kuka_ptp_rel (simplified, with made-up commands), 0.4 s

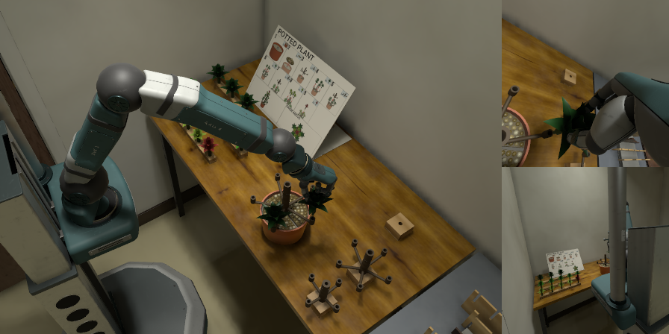R joints 28 22 102 20 -8, 580 -266 1003, -5 -6 -100, 93 -37 -3, 16, tips 15 24 124, 15 66 125, 7 44 63. Torso joints 598. Base. Camera 104 -806 1976, 29 56 -77, 88 -47 0

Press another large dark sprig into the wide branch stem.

PTP_REL {A1 0.06, A2 0.11, A3 0.30, A4 -0.76, A5 0.40}
GRIP(1.1)
SET_middle({middle_x 0.0, middle_y 1.0, middle_z -0.9})
